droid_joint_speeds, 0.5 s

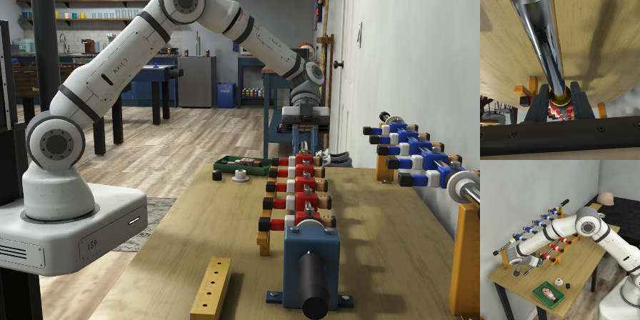R joints -44 39 85 -38 83 134, 534 274 74, 18 -68 -72, 97 25 0, 28. Torso joints 403. Camera 815 -848 331, -36 91 -23, 93 37 0

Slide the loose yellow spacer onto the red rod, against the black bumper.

[0.02, -0.02, 0.03, -0.01, -0.01, 0.00, 0.63, 0.000]
